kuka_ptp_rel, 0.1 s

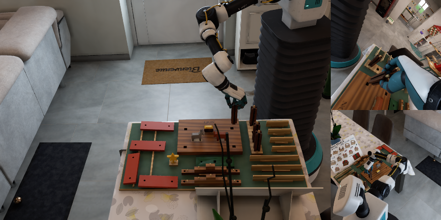R joints -10 75 93 111 -71 -82, 337 -465 185, 2 0 -100, 26 97 0, 20, tips 16 28 124, 24 63 125, 6 63 125, -10 42 56, -22 41 51. Torso joints 440. Base. Camera 1486 -908 1254, -75 8 -66, 18 98 -9

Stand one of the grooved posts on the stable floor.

PTP_REL {A1 0.83, A2 -1.78, A3 -0.91, A4 -1.67, A5 -0.94, A6 -0.39}
GRIP(5.2)
